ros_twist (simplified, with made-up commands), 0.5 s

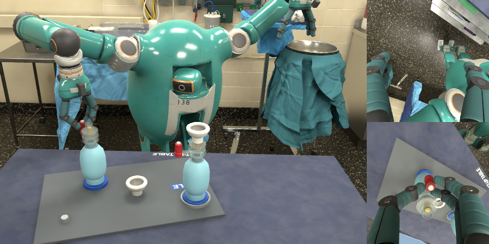R 342 -457 190, -4 7 -100, -35 93 8, 11, tips 0 -13 143, 12 18 146, -12 12 145. L 256 357 360, 0 -1 -100, 0 -100 1, 126, tips 0 75 145, 12 -74 147, -12 -74 147. Base. Camera 1297 -594 647, -81 39 -44, 43 91 1

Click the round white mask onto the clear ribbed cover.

right_twist: {linear: {x: 0.048, y: 0.014, z: 0.050}, angular: {x: -0.01, y: -0.01, z: 0.06}}
right_gripper: {position: 0.071}
right_thumb: {thumb_x: 0.000, thumb_y: -0.060, thumb_z: 0.005}
right_index: {index_x: 0.000, index_y: 0.052, index_z: 0.000}
right_middle: {middle_x: 0.000, middle_y: 0.063, middle_z: 0.003}
left_twist: {linear: {x: 0.000, y: 0.000, z: 0.000}, angular: {x: 0.00, y: 0.00, z: 0.00}}
left_gripper: {position: 0.126}
left_thumb: {thumb_x: 0.000, thumb_y: 0.000, thumb_z: 0.000}
left_index: {index_x: 0.000, index_y: 0.000, index_z: 0.000}
left_middle: {middle_x: 0.000, middle_y: 0.000, middle_z: 0.000}
cmd_vel: {linear: {x: 0.000, y: 0.000}, angular: {z: 0.000}}
